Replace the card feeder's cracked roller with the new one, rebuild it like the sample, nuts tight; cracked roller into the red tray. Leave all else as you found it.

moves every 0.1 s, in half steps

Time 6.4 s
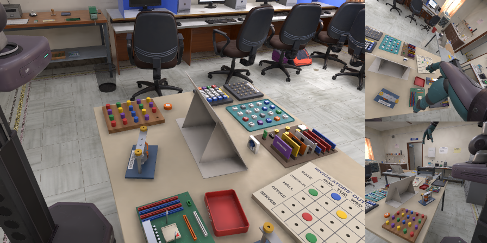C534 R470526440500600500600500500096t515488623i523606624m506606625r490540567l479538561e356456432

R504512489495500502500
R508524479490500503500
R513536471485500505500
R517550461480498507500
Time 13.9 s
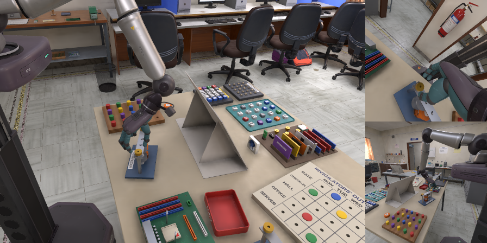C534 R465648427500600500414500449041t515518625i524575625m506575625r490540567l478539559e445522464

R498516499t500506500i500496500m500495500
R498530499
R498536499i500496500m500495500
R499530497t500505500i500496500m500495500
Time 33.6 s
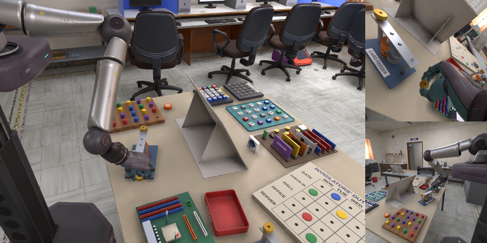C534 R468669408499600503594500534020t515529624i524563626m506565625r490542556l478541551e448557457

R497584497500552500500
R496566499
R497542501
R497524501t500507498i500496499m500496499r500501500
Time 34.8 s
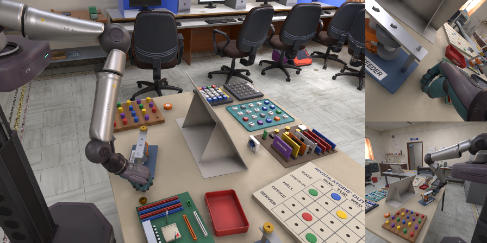C534 R468681408500600503598500518002t515538624i524554625m506556625r490540566l479539559e447564455

R498468499t500472500i501529500m500528500
R498442499t500474500i500527500m500525500
R496420499
R498404499m500505500e505424526
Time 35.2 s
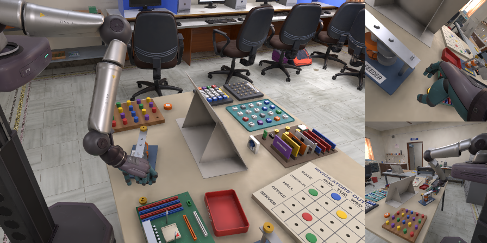C534 R468671408500600503598500518058t515511624i524583625m506584625r490540566l479539559e448557457

R498398499i500502500e502424524
R498396499e498422527
R498396499
R497400497
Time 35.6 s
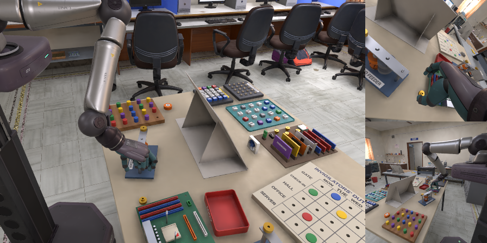C534 R468653408500600503598500518060t515509624i524584625m506584625r490540566l479539559e448544461

R499406497499500502500
R498414493497500501500e489434513
R501420487e489442513
R502440473498500499500
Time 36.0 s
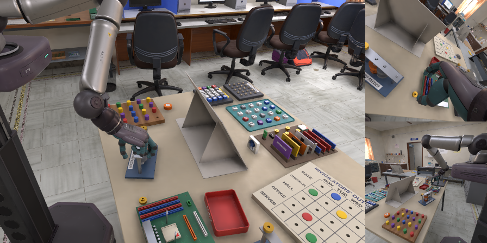C534 R468639407500600501598500518060t515509624i524584625m506584625r490540566l479539559e447531464

R505466457498500499500
R505490457
R505504470498500499500
R501508487
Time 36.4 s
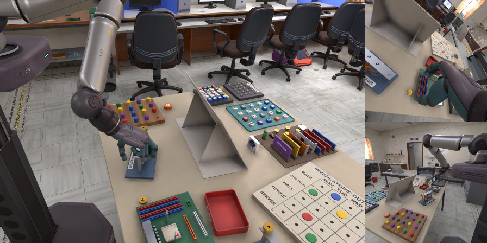C534 R469637401500600500598500518060t515509624i524584625m506584625r490540566l479539559e448530460

hold
hold
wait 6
Rt500499500i499502500m500498499
Rt500493501i497508501m499484493
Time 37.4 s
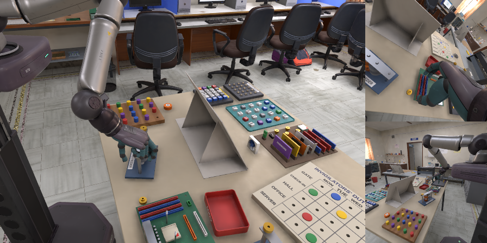C534 R469637401500600500598500518060t515509624i524585625m506584625r490540566l479539559e448530460

Rt500486500i494515500m499465475
Rt500482499i493517498m500464458
Rt501485498i496513498m498479463
Ri496508498m500492478
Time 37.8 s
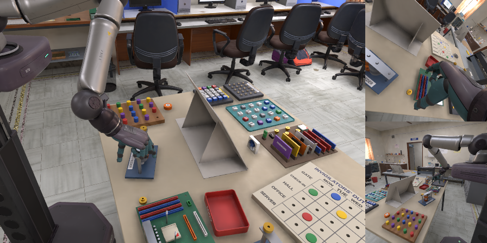C534 R469637401500600500598500518068t515491624i517603624m505545585r490540566l479539559e448530460

Rt500497499i498503499m501497492
Ri498500500m501499494
hold
Re501490492
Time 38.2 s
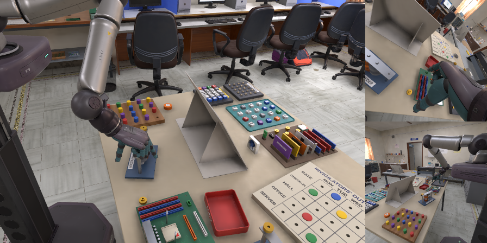C534 R469637401500600500598500518071t515488623i515605624m506543575r490540566l479539559e448530460

Re502474477
Re503460465
R500494494494498498500t500517502i500489502e500462472
R506484485484492496500e496474494
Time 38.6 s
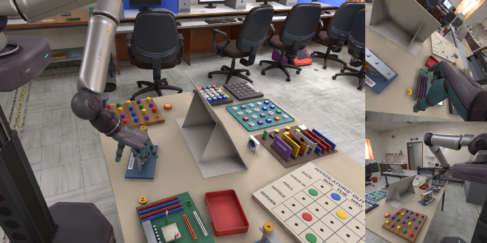C534 R469637401500600499598500518067t515491624i515603625m506543574r490540566l479539559e448525455

R509498482469486492500t500514501i500487501e493510529
R508534486454480487500t500509500i500489500e493564559
R505572493444476483500t500510499i500490499e488612583
R500592500439472481500t500510500i500490500
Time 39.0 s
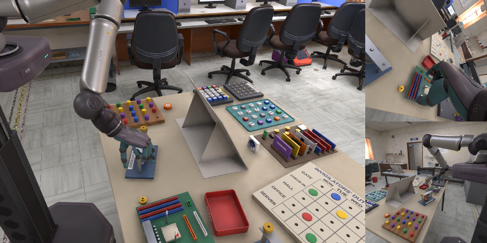C534 R471641398507597477596499528040t515509625i515586626m506543574r490540566l479539559e447532463

R497598503438472477500t500504500i500496500
R492600503437472474500t500503500i500495500
R491600501443474474500t500501500e430672572
R494600500453478476500t500506499i500493499m500500498r500500498l500500499e434652545
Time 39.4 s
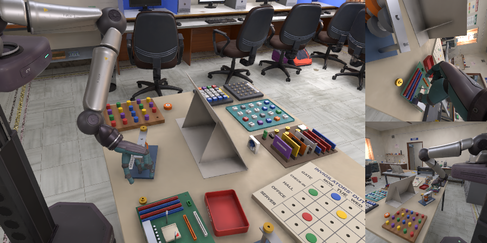C534 R472657397526581448590500544031t515515625i515579625m506543574r490540566l479539559e439560478

R494592500468486482500t500501500i500498500m500500499r500501500l500499500e462606505
R494580500483492489500i500501500m500500501r500500501l500500501e486564482
R496558499m500500501r500500501l500500501e501532475
R498538499i500501500e509514476
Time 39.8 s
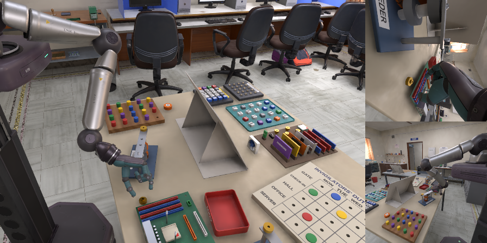C534 R472671397535571439587500550029t515516625i515578625m506543574r490540566l479539560e435574477

R498520499e511502483
hold
hold
hold
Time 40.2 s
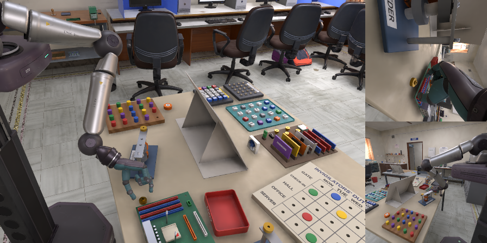C534 R472674397536570439587500550029t515516625i515578625m506543574r490540566l478539560e436574475

hold
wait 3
R496512499t500505500i500495500e504502491
R496524499e507506481
R496534499t500505500e511508472
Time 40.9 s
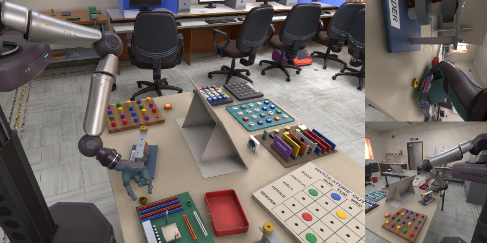C534 R471676397536570439587500550023t515520625i515574625m506543574r490540566l478539560e436575474

R496534499t500505500i500496500e511508472
R498530499t500504500i500496500
R498522499t500504500i500496500
R498514499t500505500i500496500
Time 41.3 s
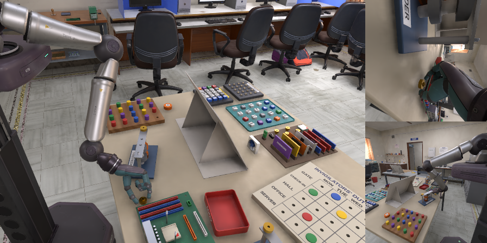C534 R471681397536570439587500550017t515525625i515570625m506543574r490540566l478539560e438577470

Rt500505500i500496500
Rt500505500i500496500
Rt500505500i500496500
Rt500502499i500499499
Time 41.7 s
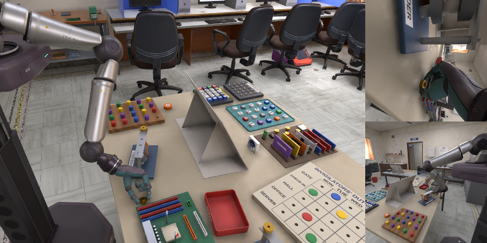C534 R471682397536570439587500550011t515529625i515567626m506543574r490540566l478539560e437577469

Rt500506498i500494498m500500499r500500499l500500499
Rt501510497i501490497m500500497r500500497l501500497
Rt501511497i501489498
Rm500500497r500500497l501501497
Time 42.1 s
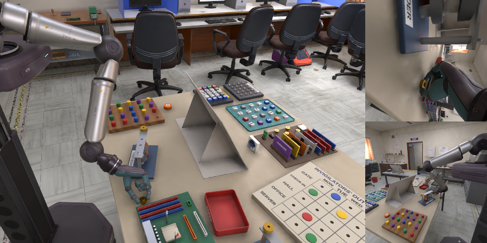C534 R471682397536571439587500550010t515529624i515566625m506543571r490540563l479539557e437577469

Rt501511497m500500497r500500497l501500497
R498492499m500500497r500500497l500500498
R498482499m500500497r500500497l500500498
R498468499
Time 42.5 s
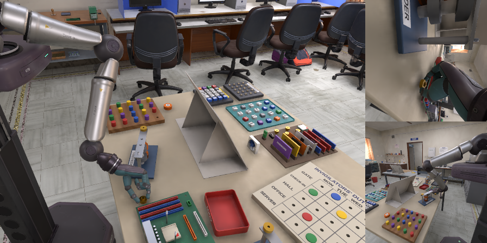C534 R471680397536570439587500550010t515530624i515566625m507544568r490540560l479540554e438576470

R499460497m500500497r500501497l500501498
R497458497
R499464497m500500497l500501498
R498476499r499501498
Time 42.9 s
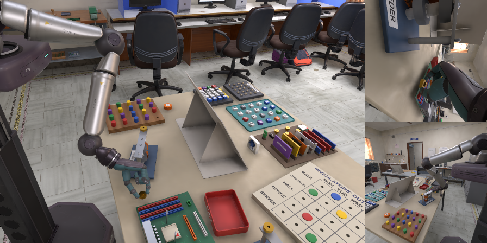C534 R471674397536571439587500550010t515530624i515566625m507544565r490541558l478541552e439572471

R498488499
Rm500501499r500501499l500501499
hold
Rt500510497m500501499r500502499
hold
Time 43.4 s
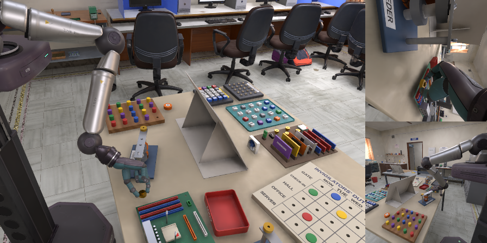C534 R471673397536571439587500550010t515530624i515566625m507545563r490543556l478542551e439571472

R499492497
R498482499
R498470499
R498464499
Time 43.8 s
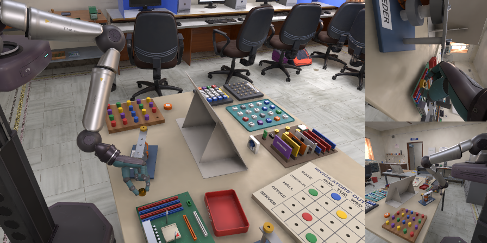C534 R471670397536570439587500550011t515530624i515566625m507545563r490543556l478542551e439569472

R506462513507502505500
R518464537519504512500
R535470567539508521500
R547480590557512530500
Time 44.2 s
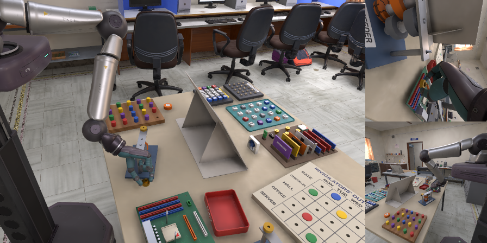C534 R475665405528581448588500547011t515530624i515566625m507545563r490543556l478542551e442558473

R556488607570512535500
R561490611578514538500e541374396
R561490611580514537500e534400380
R563492611582514537500e528432369
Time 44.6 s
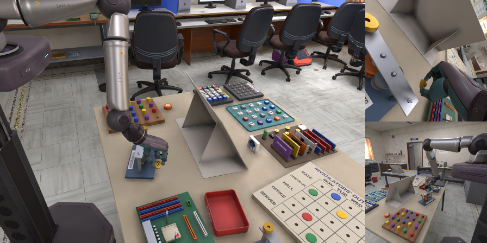C534 R484665426506599488592500540011t514530624i515566625m507545563r490543556l478542551e449537459

R563494611583514534500
R563496611584514532500
R560506608583514529500
R556520607586514528500
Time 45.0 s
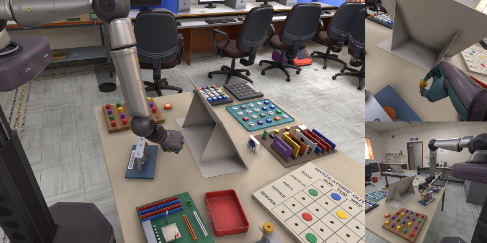C534 R494665447489593536595499532011t514530624i515566625m507545563r490543556l478542551e452534438

R547544590578512525500
R532570563567512521500
R514576535546508513500
R503562516
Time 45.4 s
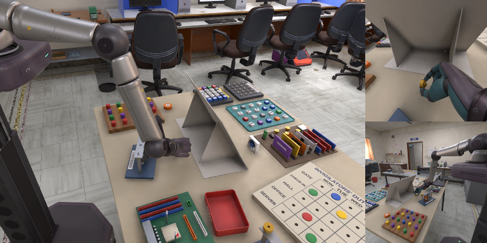C534 R500675458482573566596500527011t514530624i515566625m507545563r490543556l478542551e451556428

R498540506512502502500
R497524501
R496516500
hold
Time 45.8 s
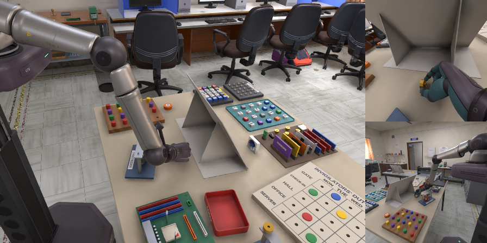C534 R500679459481570569597500526011t514530624i515566625m507545563r490543556l478542551e449565427

hold
R498500499t502510498i502489497
hold
hold
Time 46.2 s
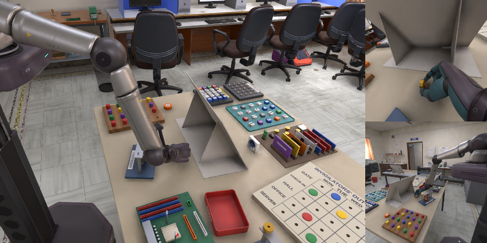C534 R500680459482570569597500526011t515529624i515566625m507545563r490543556l478542551e449566427

hold
hold
hold
R499498502
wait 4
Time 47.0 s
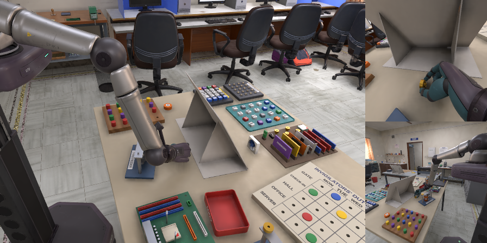C534 R500680459482570569597500526011t515529624i515565625m507545563r490543556l478542551e449566427

R498500499
R498504499
R498508499
R498510499
R498510499
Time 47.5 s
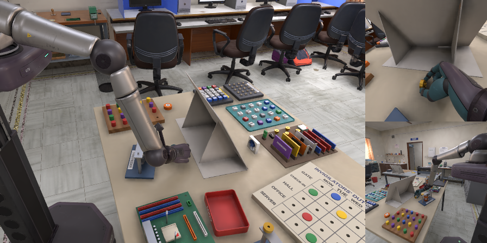C534 R500681459482570569597500526011t515529624i515565625m507545563r490543556l478542551e449567427

R496510499
R498498499
R498496499
hold
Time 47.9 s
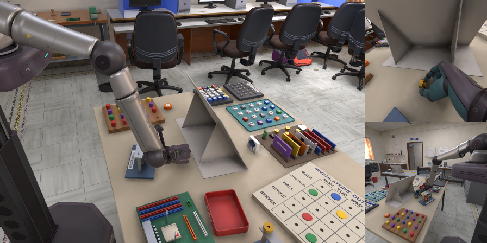C534 R500681459482570569597500526011t516529624i516565625m507545563r490543556l478542551e449568427

hold
hold
hold
R496496499t501509498i501492498
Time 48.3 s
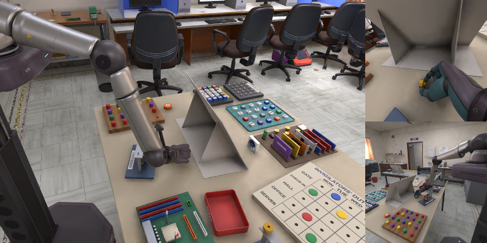C534 R500681459482570569597500526011t515529624i516565625m507545563r490543556l478542551e449567427

R496496499498500499500t500504499i500497499
R498496499t500499500i500501500
R498496499t500497500i500503500
R498488499t500495500i500504500
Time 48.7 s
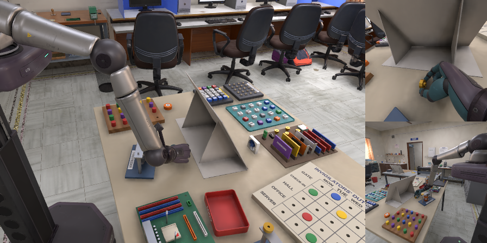C534 R500681459482571568597500526013t515527625i515567625m507545563r490543556l478542551e449567427

R498480499t500488500i500510500m500499504r500498504l500499503
R498472499t500491500i500507500m500498507
R498470499498500499500i500505500m500498507r500498507l501498506
R499462502485500494500t500499500m500500506r500500504l500499503
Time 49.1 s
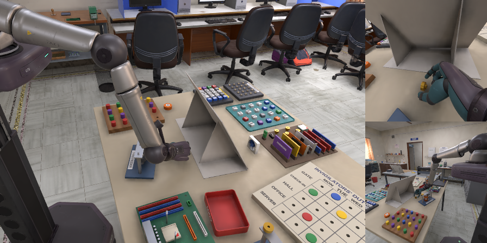C534 R500677459482571568597500526026t515517625i515575625m507543569r490541560l478540554e450562427

R499454504467500490500m500501505r500500504l500500503
R498444510442502484500r500500502l500500502
R494444515422500479500r500500502
R488454519412500478500r500500502e485380659
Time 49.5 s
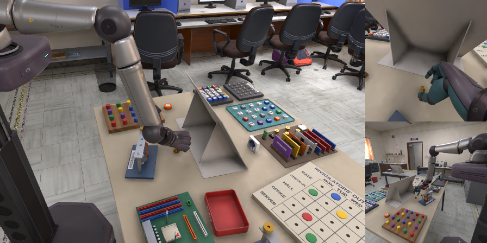C534 R501670459489588546597499525027t515517625i515576625m507544574r490541564l478540558e453543437

R483470517410500479500l501500501e458424707
R486486514427500483500r500499501
R493496508453500489500
R497502501477500493500l500499501
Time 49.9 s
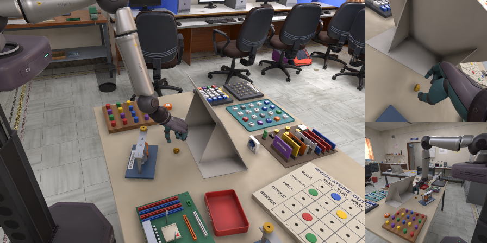C534 R499666461499600504597500525027t515517625i515576625m507544574r490540566l479540559e446534467

hold
hold
hold
hold
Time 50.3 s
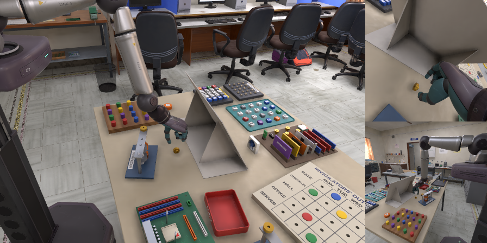C534 R499667460500600500597500525027t515517625i515576625m507544574r490540566l478539560e445535470

hold
hold
Re504496491
Re515486461
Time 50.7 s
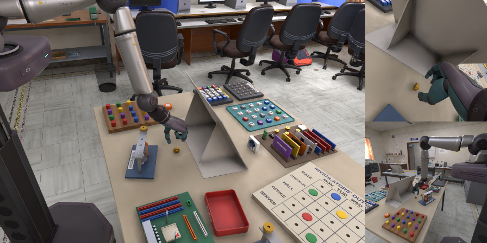C534 R499667461500600500597500525027t515517625i515576625m507544574r490540566l478539560e445535470

Re525478428
Re529480413
Re526484409
Re522488408
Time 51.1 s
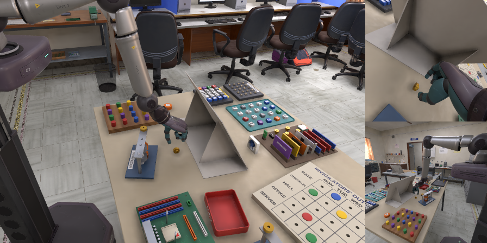C534 R499667460500600500597500525027t515517625i515576625m507544574r490540566l478539560e449531458

Re519496411
Re515498409
Re512506412
Re508508411
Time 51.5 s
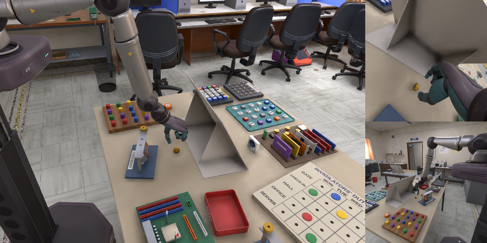C534 R499667461500600500597500525027t515517625i515576625m507544574r490540566l478539560e451530443

Re505516412
Re502518415
R497496501494500498500t500498500i500502500e501512453
R497488507479500494500e498490538
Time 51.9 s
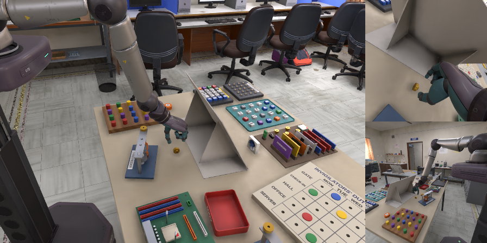C534 R499667460501600498597499525028t515517625i515577625m507544574r490540566l478539560e452532430

R495490513460498491500e492480628
R494502517441498486500e476494705
R496518518428500481500e455530733
R498528516417500475500e435572728
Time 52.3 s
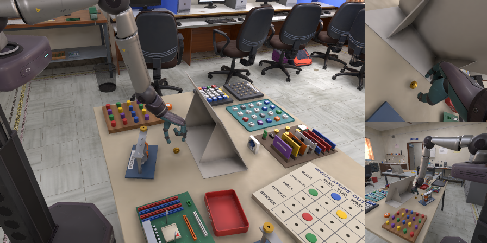C534 R499668462509594466597500525030t515516625i515578625m507544574r490540566l478539560e449532456

R499532515412500473500
R495528509427500479500
R492524503451500488500
R496512500475500493500
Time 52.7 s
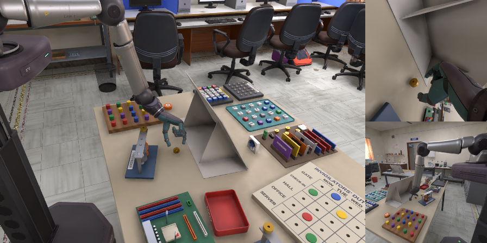C534 R499672462517572433597500525030t515516625i515578625m507544574r490540566l478539560e439547481

hold
R500500500
R499500497500500500500
hold
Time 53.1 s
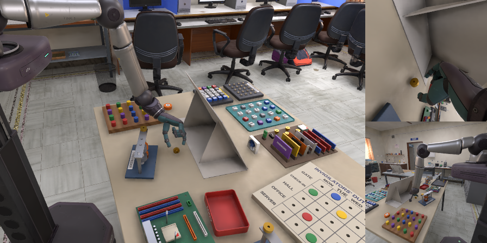C534 R499673462518570431597500525030t515516625i515578625m507544574r490540566l478539560e438550482

hold
R498498499
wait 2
R498510499t500506500i500496501
R499522497
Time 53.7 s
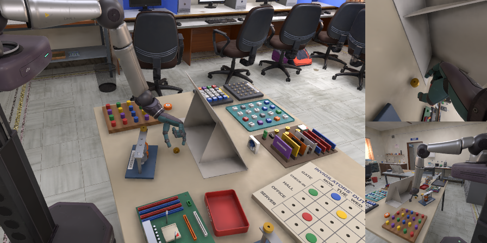C534 R499674462518571432597500525026t515518625i515576626m507544574r490540566l478539560e438550482

R497532497t500506500i500495500
R497532497t500505500i500493500
R496528499t500505500i500493500
R498522499t500505500i500494500
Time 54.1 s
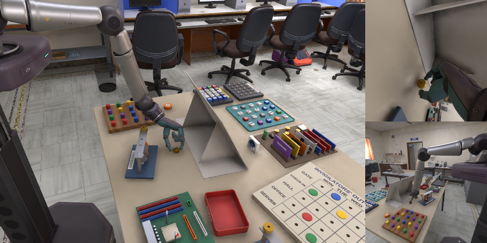C534 R499679462518571431597500525016t515525625i515568626m507544574r490540566l478539560e438556481

Rt500505500i500493500
R499506497t500505500i500493500
Rt500505500i500495500
Rt501505498i501495498
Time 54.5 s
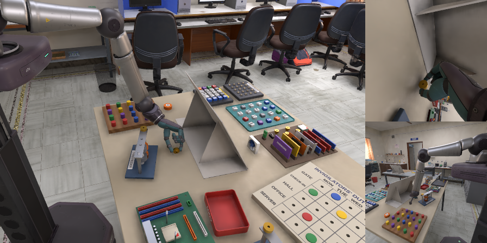C534 R499680462518571431597500525012t515527625i515565627m507544574r490540566l478539560e438557481

Rt501509497i501491496m500500498r500500498l500501498
Rt501512496i502487495m500500497r500500497l501500497
Ri502487496r500500497l501501497
R498498499i502488497m500500497r500500497l501501497
